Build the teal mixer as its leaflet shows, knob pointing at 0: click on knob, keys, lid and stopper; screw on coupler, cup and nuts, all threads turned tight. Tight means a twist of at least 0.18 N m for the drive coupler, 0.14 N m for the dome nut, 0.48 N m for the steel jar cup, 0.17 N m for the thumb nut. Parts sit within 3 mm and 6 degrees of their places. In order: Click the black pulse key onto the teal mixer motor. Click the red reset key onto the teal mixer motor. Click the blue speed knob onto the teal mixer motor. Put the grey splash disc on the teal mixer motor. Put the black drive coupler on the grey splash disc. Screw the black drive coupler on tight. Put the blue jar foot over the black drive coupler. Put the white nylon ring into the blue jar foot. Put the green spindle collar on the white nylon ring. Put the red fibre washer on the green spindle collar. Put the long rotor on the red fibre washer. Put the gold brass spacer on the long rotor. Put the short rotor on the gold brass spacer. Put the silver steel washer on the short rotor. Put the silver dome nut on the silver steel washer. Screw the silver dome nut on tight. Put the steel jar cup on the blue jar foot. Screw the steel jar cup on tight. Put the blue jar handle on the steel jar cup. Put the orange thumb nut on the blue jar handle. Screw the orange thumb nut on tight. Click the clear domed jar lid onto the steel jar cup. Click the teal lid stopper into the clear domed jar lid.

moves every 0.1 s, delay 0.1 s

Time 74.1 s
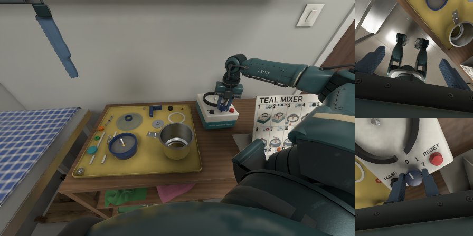C542 R555601377501600500597499477032e601539318 L446522291500600500582500558110e406482228 E465542

R500505500
R500505500
R500505500
R500505500
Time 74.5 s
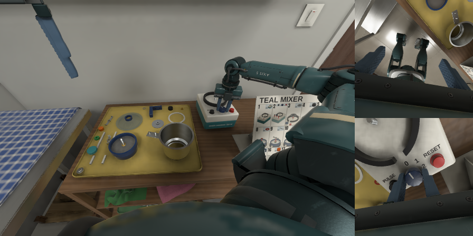C542 R555604377501600500597499477032e601540318 L446522291500600500582500558110e406482228 E465542

R500506500
R500506500
R500507500
R500510500
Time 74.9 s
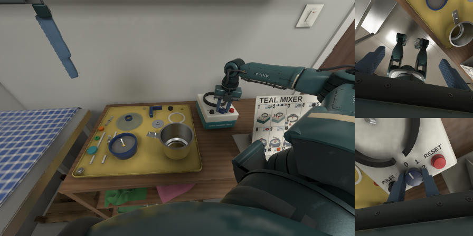C542 R555605378501600500597499477032e601540318 L446522291500600501582500558110e406482229 E465542

R500512500
R500514501
hold
R500502501
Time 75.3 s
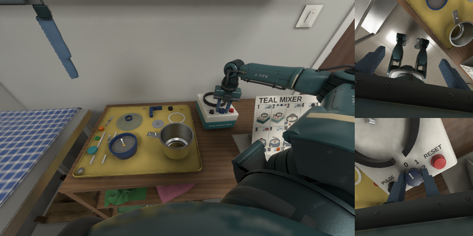C542 R555605378501600501597499476032e601540319 L446522291500600501582499558110e406482229 E465542

hold
hold
hold
hold
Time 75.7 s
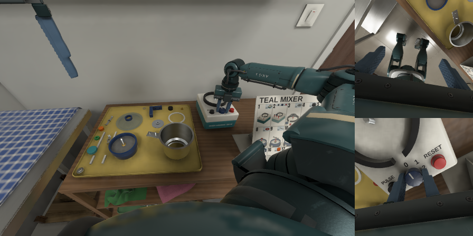C542 R555605377501600500597499476032e601540318 L446522291500600501582500558110e406482229 E465542

hold
R500500501
R500499500500500500510
R500498500500500500509
hold
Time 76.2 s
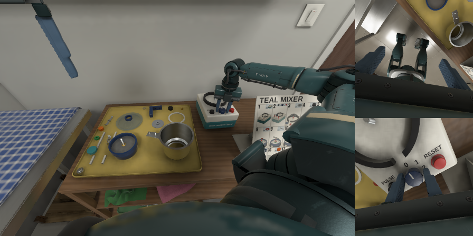C542 R555605377501600500597499476042e601540318 L446522291500600500582500558110e406482228 E465542

hold
R500499500
R500491500
R499482500500500500490
R490480500
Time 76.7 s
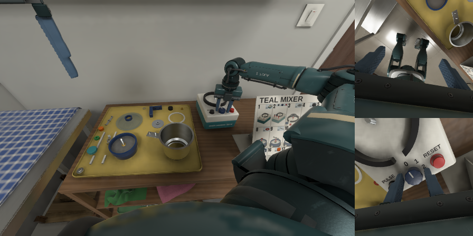C542 R555603377501600500597499476041e601540318 L446522291500600500582500558110e406482228 E465542

R479483501
R464491502
R453499502500501500500
R446505503
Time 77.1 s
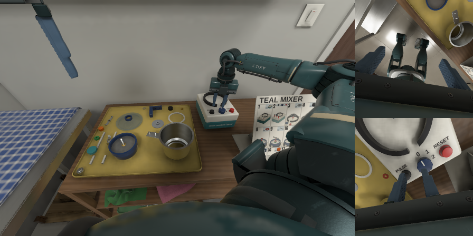C542 R546596378501600500597499476031e597537322 L446522291500600500582500558110e406482228 E465542

R444508503e464490526
R443509502500501501500e460491525
R443509502e457493523
R444509503500501500500
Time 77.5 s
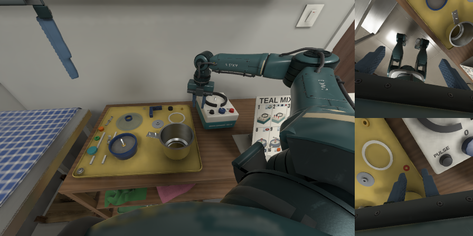C542 R518599379501600500597499475031e576533336 L446522291500600500582500558110e406482228 E465542

R444509503500501500500
R443509502500501501500
R444509502500501501500
R445512503
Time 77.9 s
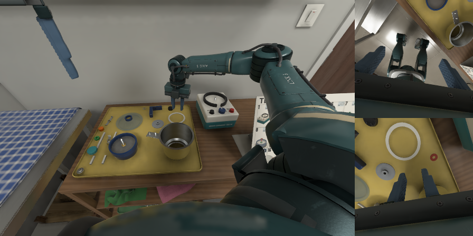C542 R496603380501600500596499473031e559533342 L446522291500600500582500558110e406482228 E465542

R448517503500501500500
R459523502
R472526501
R486523501
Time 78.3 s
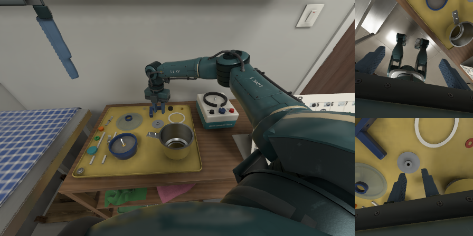C542 R474610381501600499596499472031e537538343 L446522291500600500582500558110e406482228 E465542

R496517501501501501500
R500509501
R501503500
hold
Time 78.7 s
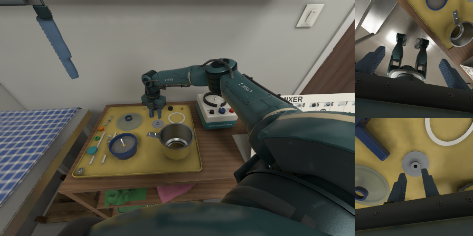C542 R470618381500600500596500471031e532543343 L446522291500600500582500558110e406482228 E465542

hold
hold
hold
R502513500
R504526500499500500500
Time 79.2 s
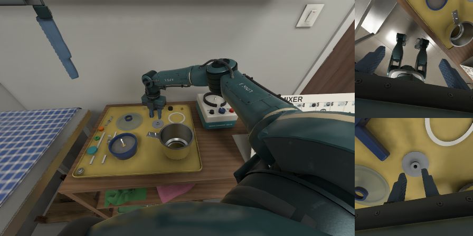C542 R471618381500600500596500471031e533542343 L446522291500600500582500558110e406482228 E465542

R503527500
R500520500
R500511499
hold
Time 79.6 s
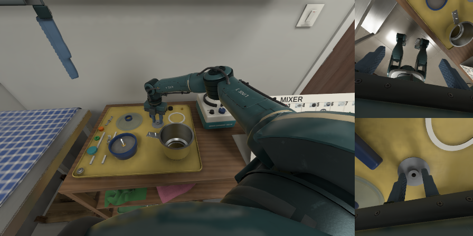C542 R472628381500600499596500471031e531548342 L446522291500600500582500558110e406482228 E465542

hold
R500500500500500500480
hold
hold
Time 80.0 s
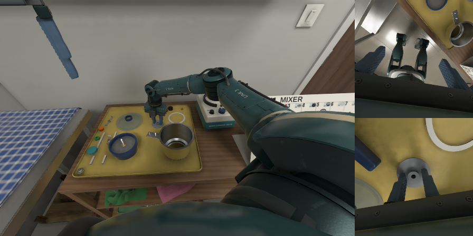C542 R472629381500600500596500471027e531549342 L446522291500600500582500558110e406482228 E465542

hold
hold
hold
R500490500
R501479501
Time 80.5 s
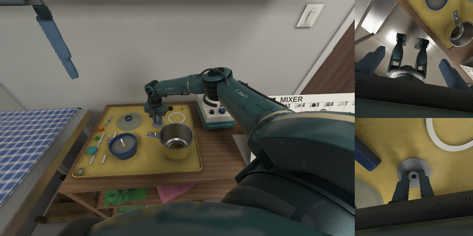C542 R472629381500600499596500471020e531549342 L446522291500600500582500558110e406482228 E465542

R506469502e510481503
R514464504500501500500e518477503
R528464508e529479502
R540469511500502500500e536482501
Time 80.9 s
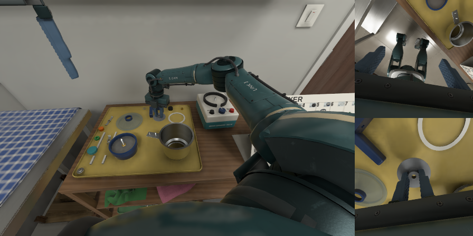C542 R476615382500600500596500471020e536541343 L446522291500600500582500558110e406482228 E465542

R548475513
R551480514499502500500
R552484515499502500500
R553485515500502500500
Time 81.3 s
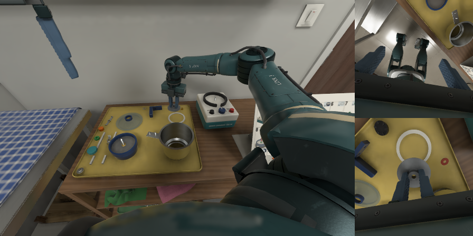C542 R498604388500600499595500468020e554535343 L446522291500600500582500558110e406482228 E465542

R553485515
R553486515500502499500
R553486515500502499500
R553486515500502500500
